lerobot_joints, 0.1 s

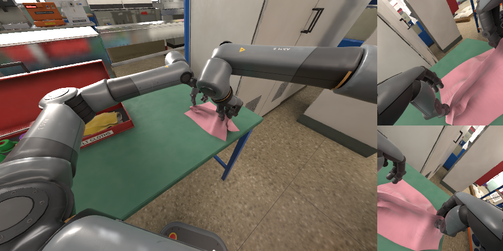R joints 105 43 -84 95 -104 100 -68, 531 -25 77, 0 -1 -100, 74 -67 1, 0, tips 17 41 122, 24 54 125, 6 51 123, -14 43 57. L joints 70 58 -59 98 80 -59 13, 658 100 50, 0 -1 -100, -74 67 -1, 40, tips 17 -18 124, 26 -75 124, 6 -75 125, -13 -40 66. Torso joints 461. Base. Head 14 46. Camera 129 20 418, 68 17 -72, 25 -97 0
{"right_j1.pos": 104.6, "right_j2.pos": 43.4, "right_j3.pos": -84.4, "right_j4.pos": 94.8, "right_j5.pos": -104.5, "right_j6.pos": 99.6, "right_j7.pos": -68.2, "right_grip.pos": 0, "right_thumb_x.pos": 17.0, "right_thumb_y.pos": 41.0, "right_thumb_z.pos": 122.4, "right_index_x.pos": 24.1, "right_index_y.pos": 53.9, "right_index_z.pos": 124.5, "right_middle_x.pos": 5.6, "right_middle_y.pos": 51.2, "right_middle_z.pos": 123.2, "right_ring_x.pos": -13.5, "right_ring_y.pos": 42.6, "right_ring_z.pos": 56.6, "left_j1.pos": 70.0, "left_j2.pos": 58.1, "left_j3.pos": -58.9, "left_j4.pos": 98.0, "left_j5.pos": 80.4, "left_j6.pos": -58.6, "left_j7.pos": 13.0, "left_grip.pos": 42, "left_thumb_x.pos": 16.7, "left_thumb_y.pos": -18.4, "left_thumb_z.pos": 123.9, "left_index_x.pos": 26.1, "left_index_y.pos": -74.9, "left_index_z.pos": 124.3, "left_middle_x.pos": 5.6, "left_middle_y.pos": -75.0, "left_middle_z.pos": 124.7, "left_ring_x.pos": -13.1, "left_ring_y.pos": -40.4, "left_ring_z.pos": 66.4, "t1.pos": 461.4, "forward.pos": 0.0, "left.pos": 0.0, "turn_left.pos": 0.0, "pan.pos": 14.3, "tilt.pos": 45.7}

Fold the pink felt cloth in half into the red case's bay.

{"right_j1.pos": 104.6, "right_j2.pos": 43.3, "right_j3.pos": -84.4, "right_j4.pos": 94.8, "right_j5.pos": -104.5, "right_j6.pos": 99.6, "right_j7.pos": -68.2, "right_grip.pos": 0, "right_thumb_x.pos": 22.2, "right_thumb_y.pos": 74.7, "right_thumb_z.pos": 103.2, "right_index_x.pos": 22.2, "right_index_y.pos": 34.4, "right_index_z.pos": 115.3, "right_middle_x.pos": 5.6, "right_middle_y.pos": 36.6, "right_middle_z.pos": 114.3, "right_ring_x.pos": -13.4, "right_ring_y.pos": 42.6, "right_ring_z.pos": 56.5, "left_j1.pos": 69.8, "left_j2.pos": 58.3, "left_j3.pos": -58.7, "left_j4.pos": 98.1, "left_j5.pos": 80.6, "left_j6.pos": -58.3, "left_j7.pos": 12.9, "left_grip.pos": 42, "left_thumb_x.pos": 16.6, "left_thumb_y.pos": -18.5, "left_thumb_z.pos": 123.9, "left_index_x.pos": 26.5, "left_index_y.pos": -74.9, "left_index_z.pos": 124.3, "left_middle_x.pos": 5.6, "left_middle_y.pos": -74.9, "left_middle_z.pos": 125.0, "left_ring_x.pos": -13.5, "left_ring_y.pos": -40.4, "left_ring_z.pos": 66.5, "t1.pos": 461.4, "forward.pos": 0.0, "left.pos": 0.0, "turn_left.pos": 0.0, "pan.pos": 14.3, "tilt.pos": 45.7}
